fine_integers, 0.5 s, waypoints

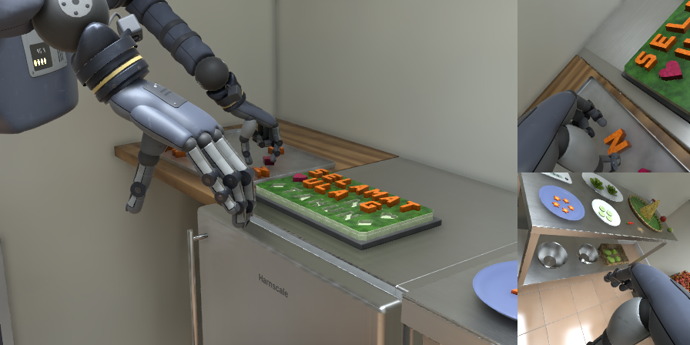R 473 -387 252, 0 0 -100, 100 0 0, 96, tips 15 -12 123, 21 106 124, 4 106 125, -13 107 122, -28 104 102. L 363 487 46, 0 0 -100, -85 -53 0, 26, tips 15 -18 125, 15 -75 126, 6 -44 74, -10 -41 66, -21 -39 60. Base. Camera 696 -1068 510, -20 93 -30, 98 21 -2
47294,-38661,25175,22214,22206,9,9600,1494,-1205,12306,2111,10566,12424,395,10633,12532,-1254,10669,12162,-2815,10436,10223,36327,48655,4633,27429,-15289,14,2591,1458,-1850,12466,1528,-7495,12564,631,-4385,7425,-970,-4069,6562,-2107,-3932,5959,0,0,0

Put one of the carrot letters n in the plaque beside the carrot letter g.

47304,-38674,25150,22233,22233,-48,9600,1493,-1200,12307,2113,10565,12424,394,10633,12532,-1255,10668,12163,-2816,10435,10223,36314,48631,2805,27439,-15273,14,1803,1564,-2302,12416,1529,-7041,12514,630,-4392,7442,-976,-4078,6508,-2152,-3945,5904,-25,5,-1
